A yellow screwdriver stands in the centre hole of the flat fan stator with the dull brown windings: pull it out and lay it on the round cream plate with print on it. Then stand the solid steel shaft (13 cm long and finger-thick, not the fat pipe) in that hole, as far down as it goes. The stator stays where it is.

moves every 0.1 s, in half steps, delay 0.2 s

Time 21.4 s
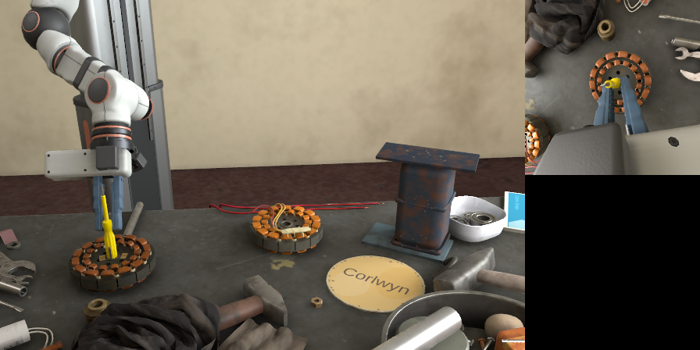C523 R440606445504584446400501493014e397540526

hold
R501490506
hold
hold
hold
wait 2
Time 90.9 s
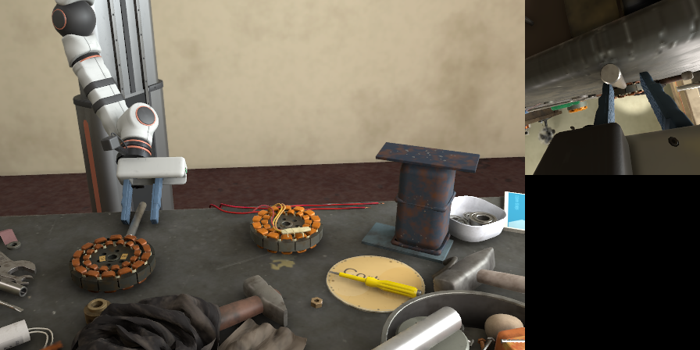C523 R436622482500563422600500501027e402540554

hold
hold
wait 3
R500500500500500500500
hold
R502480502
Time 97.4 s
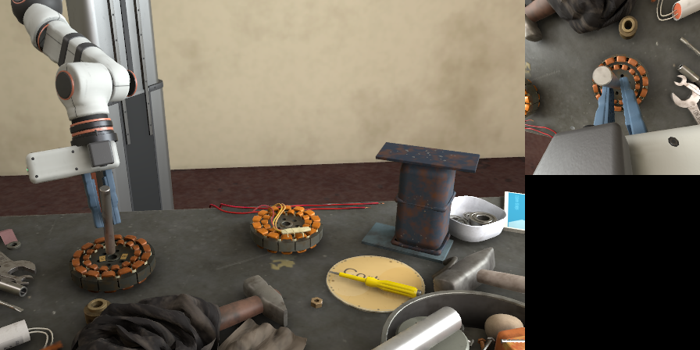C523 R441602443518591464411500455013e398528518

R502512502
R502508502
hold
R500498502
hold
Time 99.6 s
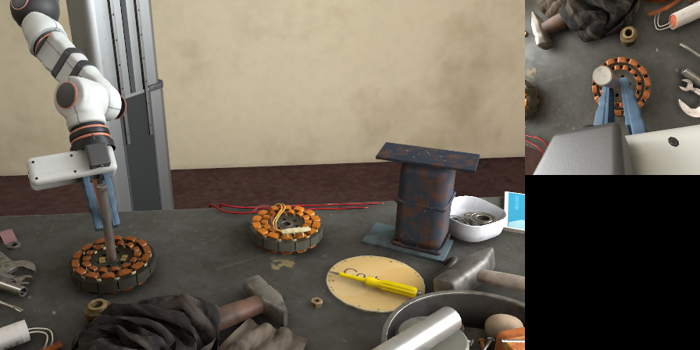C523 R440604445528578444411499455013e393531527

R501510504
hold
hold
R500504502500500500500
R500498502
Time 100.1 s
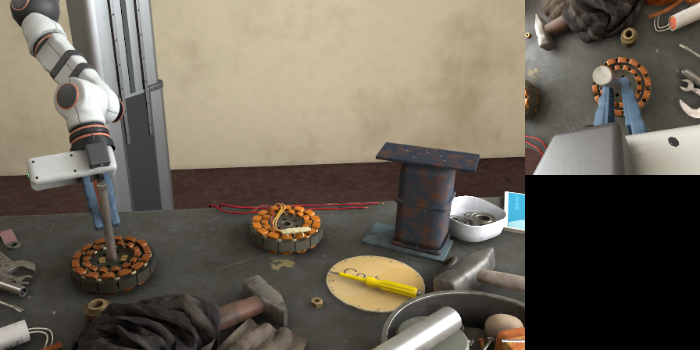C523 R440604445528577443411499455013e393531528

R502494500502500502500
R504494497507500503500
R505494493515500508500
R507498491524500512500
R508500489529500516500
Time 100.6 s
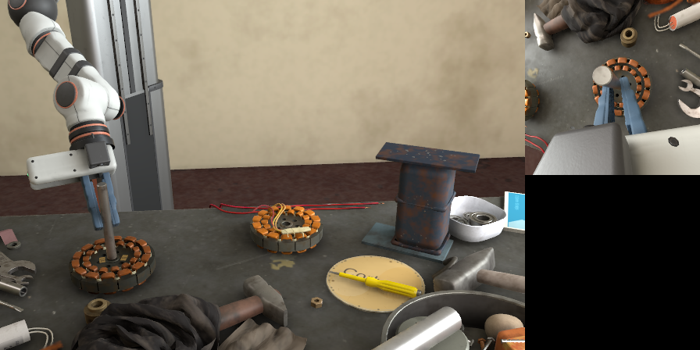C523 R440604444526581447411500455013e393530525

R507500491526500514500
R505498495515500508500
hold
R500496502500500500500
hold
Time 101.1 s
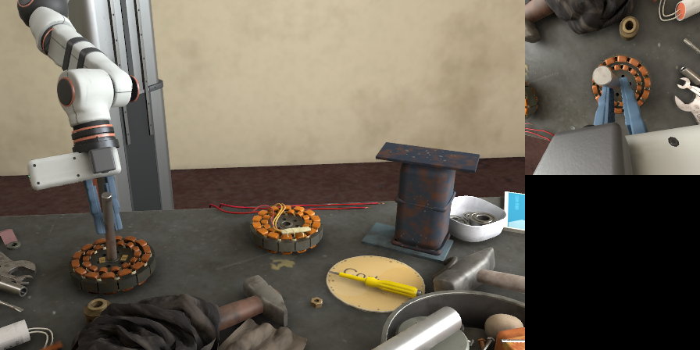C523 R441604442518591464411500455013e400530518

R500498502
hold
hold
hold
hold
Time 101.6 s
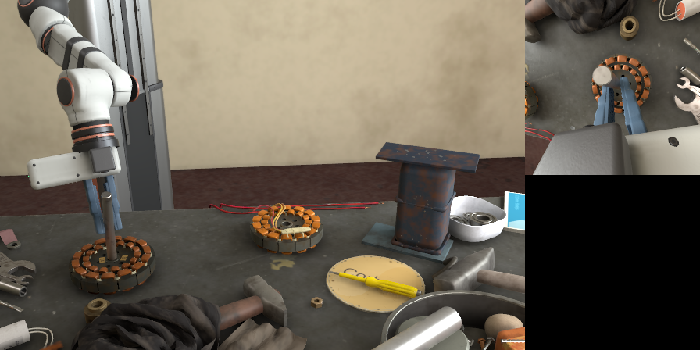C523 R441604442519591464411500455013e400530518

R500500502
hold
R502498500
R500498500498500498500
R500498502493500497500
R501498504489500496500
R499498504487500496500
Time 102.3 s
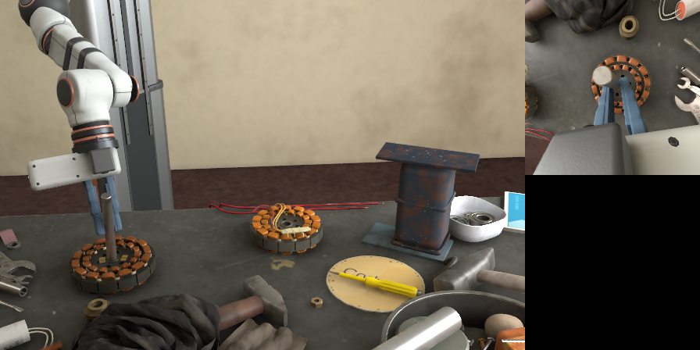C523 R441604442519591463411500455013e400530518

R499498504489500496500
R499500506491500495500
R499500506493500497500
R501500504496500499500
hold
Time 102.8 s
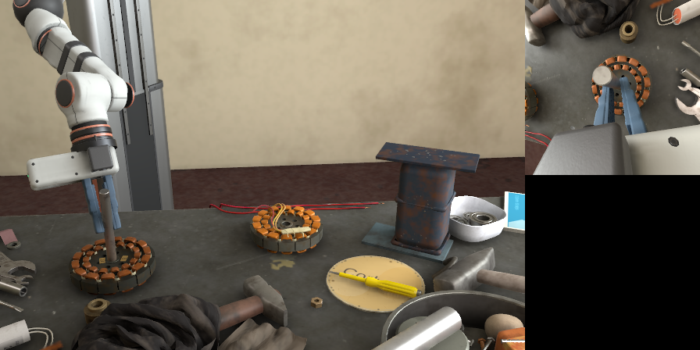C523 R441604443523586454411500455013e396530522

hold
hold
R500500502498500498500
hold
hold
R502500500
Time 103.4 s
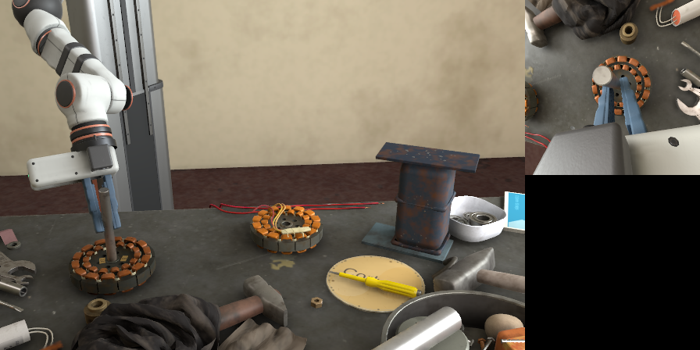C523 R440604443524585452411500455013e396530523

R502502500498500500500
hold
R502504500498500498500
hold
R502504500
hold
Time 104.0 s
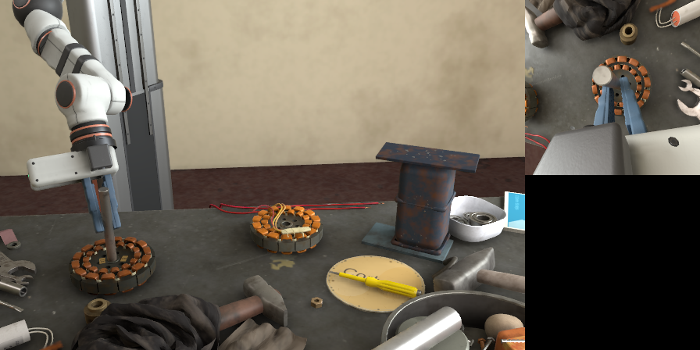C523 R440604443524584451411500455013e396531523

hold
R502502500
R502500500
hold
R502498500
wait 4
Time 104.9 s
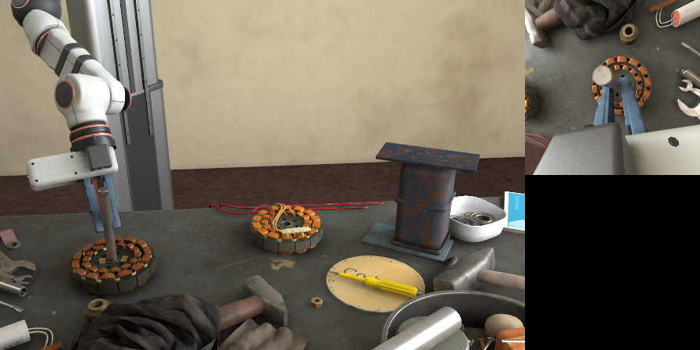C523 R440604443524584452411500455013e395530523

R502496500
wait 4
R502494500502500502500
R502494500505500503500
R502496498509500507500
R502498498513500508500
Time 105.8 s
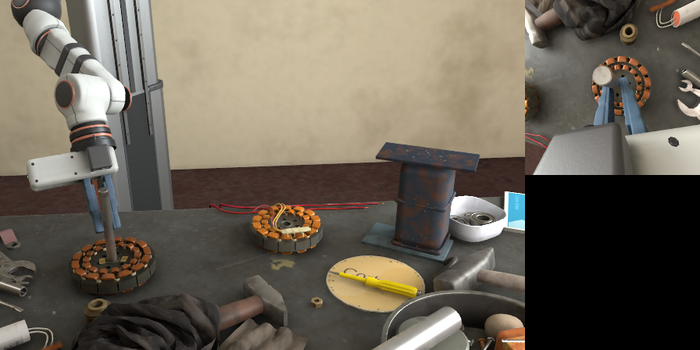C523 R441604442524585454411500455013e396530522

R502500500
R502500500502500502500
hold
R500498502
hold
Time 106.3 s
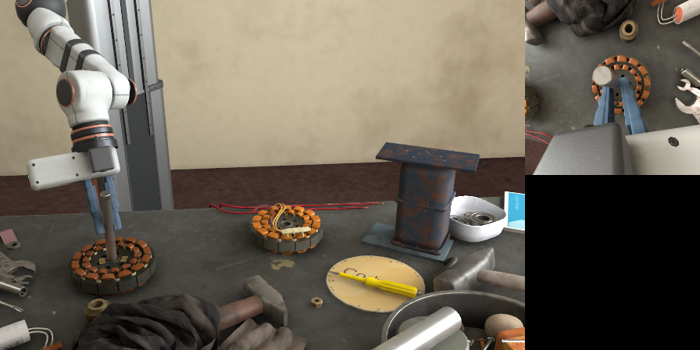C523 R441604441520589459411500455013e399530519

hold
hold
R502500500
hold
hold
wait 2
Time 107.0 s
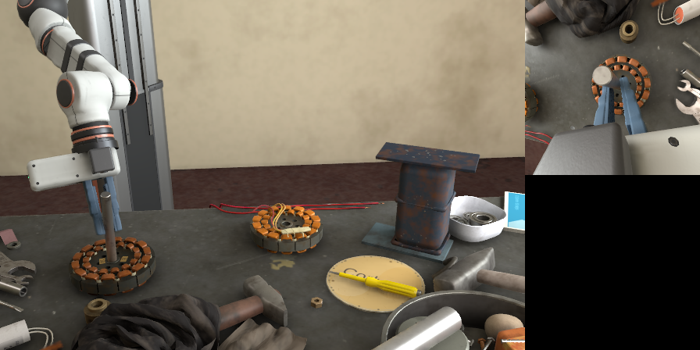C523 R441604441520589459411500455013e400530519

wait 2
R500500502493500497500
R499500504489500494500
R497500509487500494500
R497502509489500494500
R497502509489500496500
R499502508489500496500
